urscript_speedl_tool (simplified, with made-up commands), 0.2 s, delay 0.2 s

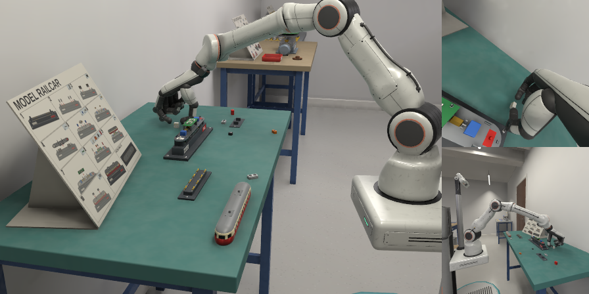R -148 474 1549, 1 100 1, -97 0 23, 13, tips 24 42 154, 25 92 157, 9 62 105, -14 57 94, -31 56 85. Base. Camera 485, 0 34 94, 100 0 0

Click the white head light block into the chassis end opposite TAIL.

speedl(in_tool([0.001, -0.001, 0.009, 0.00, 0.00, 0.00]), a=5)
rq_move(230)
set_thumb([0.000, 0.000, 0.000])
set_index([0.000, 0.000, 0.000])
set_middle([0.000, 0.000, 0.000])
set_ring([0.000, 0.000, 0.000])
set_little([0.000, 0.000, 0.000])
set_base([0.000, 0.000, 0.00])
